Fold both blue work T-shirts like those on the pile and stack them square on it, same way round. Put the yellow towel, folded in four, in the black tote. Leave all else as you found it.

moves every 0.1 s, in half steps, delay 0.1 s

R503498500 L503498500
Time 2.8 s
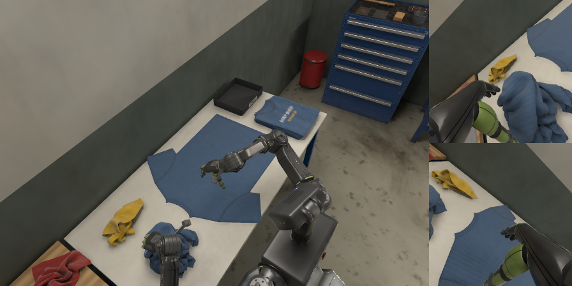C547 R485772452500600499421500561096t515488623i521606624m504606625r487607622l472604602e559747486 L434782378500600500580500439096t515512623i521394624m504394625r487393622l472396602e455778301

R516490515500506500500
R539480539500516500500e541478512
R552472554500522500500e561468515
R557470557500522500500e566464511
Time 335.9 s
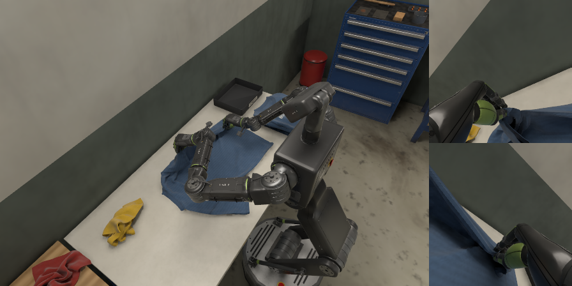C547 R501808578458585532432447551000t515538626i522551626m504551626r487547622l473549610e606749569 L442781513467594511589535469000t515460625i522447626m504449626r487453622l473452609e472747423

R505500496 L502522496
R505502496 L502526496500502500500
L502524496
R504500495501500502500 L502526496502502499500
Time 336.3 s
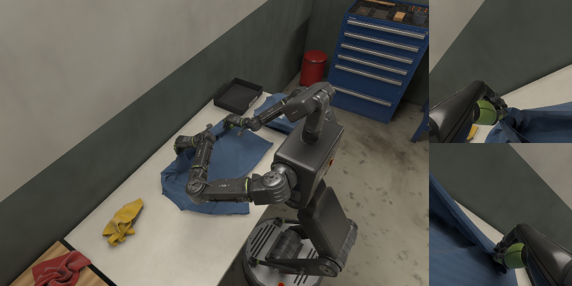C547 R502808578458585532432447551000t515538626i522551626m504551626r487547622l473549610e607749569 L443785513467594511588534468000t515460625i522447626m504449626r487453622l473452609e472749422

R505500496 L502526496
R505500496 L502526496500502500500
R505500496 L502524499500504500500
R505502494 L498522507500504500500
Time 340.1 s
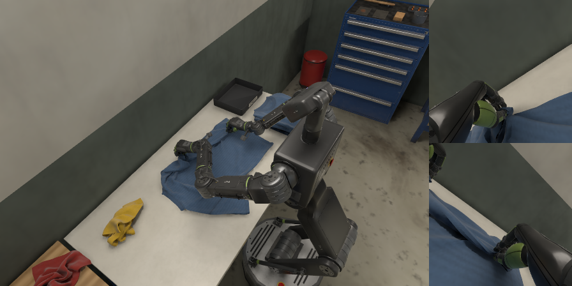C547 R506813576457585532433447551000t515538626i522551626m504551626r487547622l473549610e609752568 L439809531467593518581537456006t515463624i521442625m504443624r487440623l472441610e481758435

L502458489502504503500t500506501i500495500m500494501r500497498l501494499e483480483
L503450488504506505500t500510500i500491500m500491500r500491499l501493500
L505452486502506506500t500504500r500494500l500492499
L511468474501506504500t500505500i500495500m500496500r500494500l500493500
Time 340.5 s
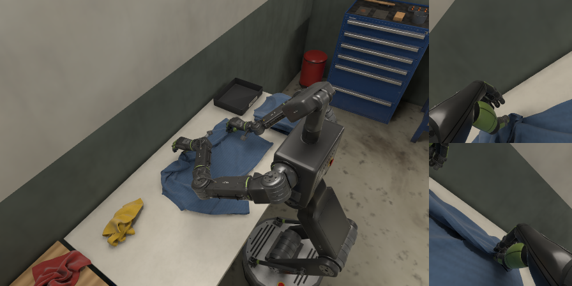C547 R506813576457585532433447551000t515538626i522551626m504551626r487547622l473549610e609752568 L439801529465592521579540454027t515474624i521433625m504432625r487433621l473433610e478755431

L520488463502506503500m500496500r500496500l499494500
L524500455502506503500t500503500i500498500
L526500454502508503500t500503500i500498500m500497500r500498500l500497500e489502451
L526498454502508503500e490500453
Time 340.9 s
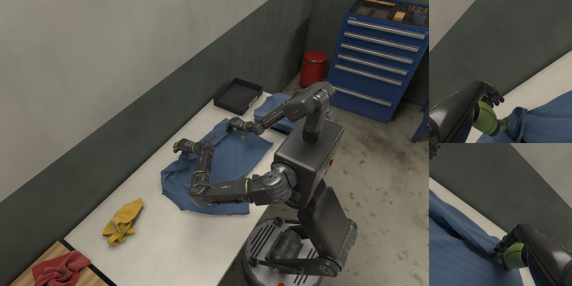C547 R506813576457585532433447551000t515538626i522551626m504551626r487547622l473549610e609752568 L443798522464590523575543451035t515478624i521429625m504428625r487428621l472426610e475755423

L524498455502506503500i500498500m500498500r500498500l500498500e493502453
L525500457502506503500m500499500e496504454
L523502458502506503500e498504457
L516512468502504503500
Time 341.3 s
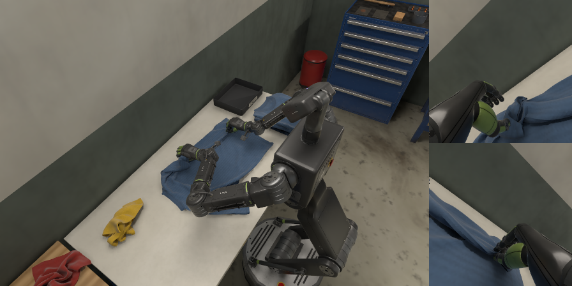C547 R506813576457585532433447551000t515538626i522551626m504551626r487547622l473549610e609752568 L449798513462589527572546448039t514480624i521427625m504426625r487426621l472424610e473755412

L510524480504502505500
L508530487
L506528488502500503500
L504516492
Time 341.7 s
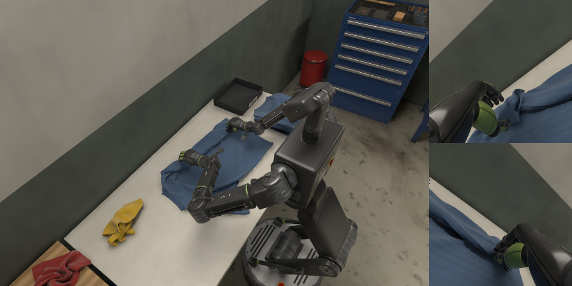C547 R506813576457585532433447551000t515538626i522551626m504551626r487547622l473549610e609752568 L451804509460587529570549448039t514480624i521426625m504426625r487426621l472424610e475758407

hold
hold
L497508500
L492518503m500501500
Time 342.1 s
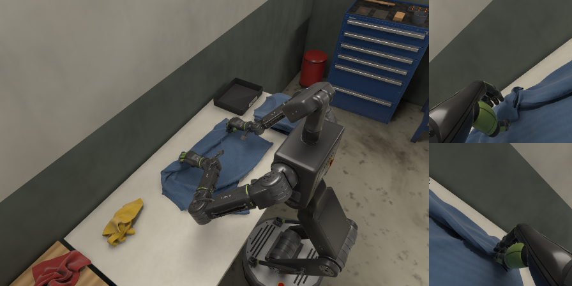C547 R506813576457585532433447551000t515538626i522551626m504551626r487547622l473549610e609752568 L451805508460587530569550448039t514480624i521426625m504426625r487426621l472424610e475760406

L491524504
L492522503i500501500r500501500
L492522503e503504508
L492520503t501499500r500502500l500502500e502502509
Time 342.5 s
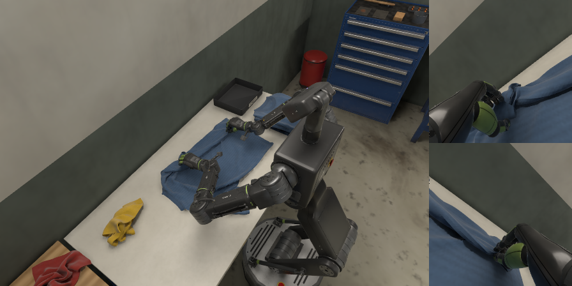C547 R506813576457585532433447551000t515538626i522551626m504551626r487547622l473549610e609752568 L449811509460587530569550448038t514480624i521427625m504427625r487426621l472424610e477762407

L492512503t501494499i500502500m500501500r500506500l500506500
L492506503t500499500i499500500m500499500r500503500l500503500
L494502505t500495499i500503500m500501500r500505500l500505500
L494502505t500499500m500503500r500499500l501500500
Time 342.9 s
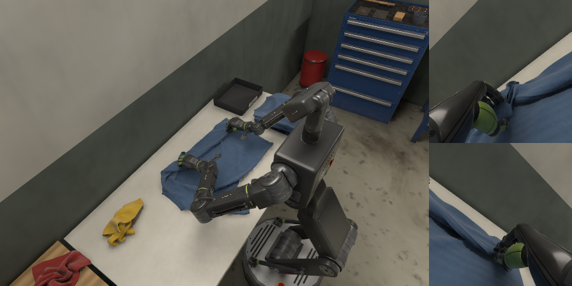C547 R506813576457585532433447551000t515538626i522551626m504551626r487547622l473549610e609752568 L447814510460587530569550448034t515477624i521428625m504427625r487430621l472428610e477762409

L492500506t500496500m500501500r500502500l500503500
L491498504t501491498i500505499m500503499r500502500
L491498504t501485496i500508498m500504499r500504500l500503500
L491500504m500505499l500503500
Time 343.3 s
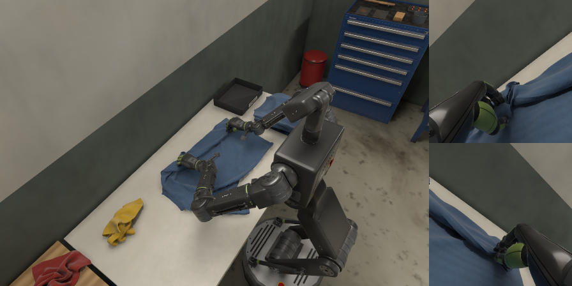C547 R506813576457585532433447551000t515538626i522551626m504551626r487547622l473549610e609752568 L445814512460587530569550448025t516470623i521433625m504430625r487433621l472431610e477762410

L496502501t500491498i500505499r500503500
L502502499i500503500m500503500l500503500
L505502496i500503500r500503500
L506502495t500498500i500503500m500503500r500503500l500503500
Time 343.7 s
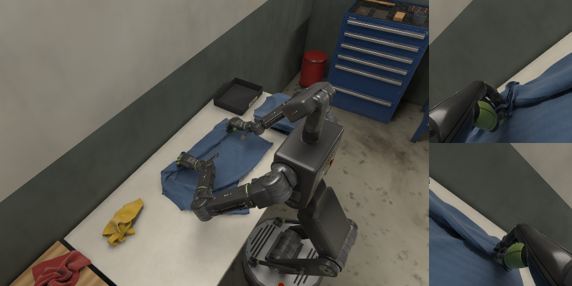C547 R506813576457585532433447551000t515538626i522551626m504551626r487547622l473549610e609752568 L444815512460587530569550448008t516459620i521439624m504434624r487436621l472434610e477763411

Lt500497500i500503500m500503500r500503500l500503500
L503500498t500496500i500503500m500503500r500503500
L502500496t500496499i500504499m500503500l500503500
Lt501496499i500504499m500503500r500503500l500503500
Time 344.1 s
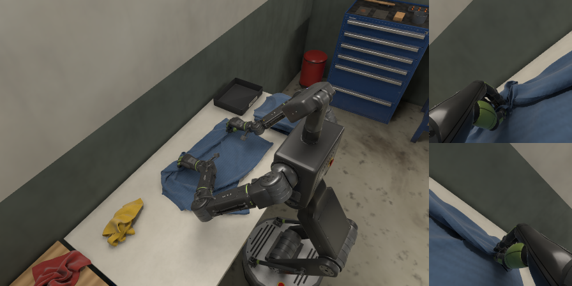C547 R506813576457585532433447551000t515538626i522551626m504551626r487547622l473549610e609752568 L445816512460587530569550448003t516457621i521441624m504438624r487440622l472437610e478763411

Lt501496499i499505499r500503500l500503500
L503498498m500502500
Lt500495498m500502499r500502500l500502500
Lt501494498i500506498m500503499r500502500
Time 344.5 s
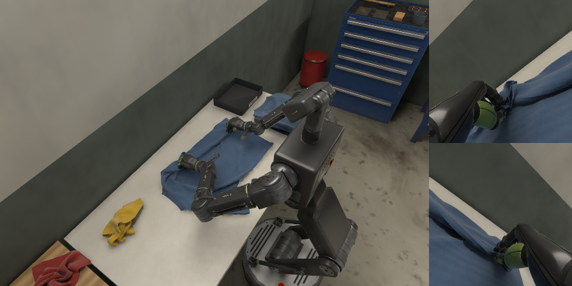C547 R506813576457585532433447551000t515538626i522551626m504551626r487547622l473549610e609752568 L445816512460587530569550448001t516457621i520442624m504440624r487442622l472440610e478763411

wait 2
Ll501501500
Lr500501500
L501492494
L504482489
L505474486
